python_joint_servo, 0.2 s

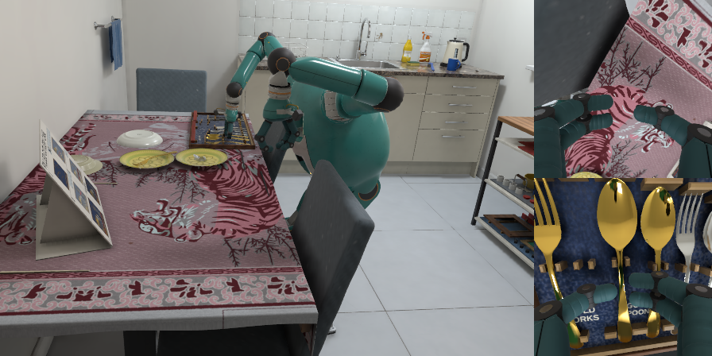R joints 61 119 -73 136 -107 51 -32, 298 -447 25, 6 -13 -99, -18 -98 12, 12, tips 0 -15 129, 12 14 130, -12 14 130. L joints 109 113 -69 99 -71 103 34, 401 498 289, 0 0 -100, 94 34 0, 21, tips 0 20 130, 12 -18 130, -12 -18 130. Torso joints 398. Base. Camera 805 1587 690, -31 -87 -38, -95 31 6
right.servo_j([1.066, 2.071, -1.277, 2.382, -1.870, 0.891, -0.561])
right.gripper.move(0.012)
right.move_thumb(0.000, -0.015, 0.129)
right.move_index(0.012, 0.014, 0.130)
right.move_middle(-0.012, 0.014, 0.130)
left.servo_j([1.896, 1.979, -1.200, 1.725, -1.237, 1.793, 0.597])
left.gripper.move(0.021)
left.move_thumb(0.000, 0.020, 0.130)
left.move_index(0.012, -0.018, 0.130)
left.move_middle(-0.012, -0.018, 0.130)
torso.move(0.398)
base.move(0.000, 0.000, 0.000)

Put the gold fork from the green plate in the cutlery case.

right.servo_j([1.074, 2.082, -1.267, 2.386, -1.847, 0.899, -0.575])
left.gripper.move(0.022)
left.move_thumb(0.000, 0.021, 0.130)
